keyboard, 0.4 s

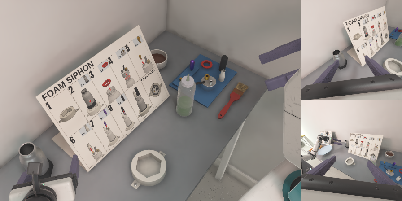R 275 520 511, -86 52 0, 20 32 93, 128. L -261 730 372, -16 61 78, 97 -3 22, 104. Base. Camera 909, -1 78 63, 100 1 0

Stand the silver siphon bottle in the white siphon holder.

L> a55 f38 w16 k2 q15
